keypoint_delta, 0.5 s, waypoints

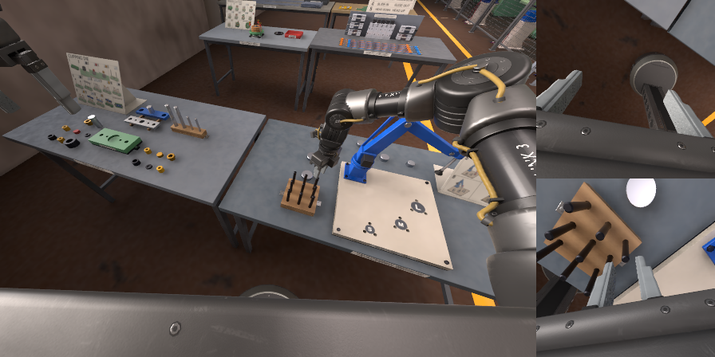R 205 552 454, -1 100 0, 77 0 63, 28. L -423 179 308, 0 100 0, 100 0 -3, 110. Base. Head 2 52. Camera 671, 0 79 61, 100 0 0

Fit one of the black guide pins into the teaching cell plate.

R499550499499500500499500501 L500500500 B500500500
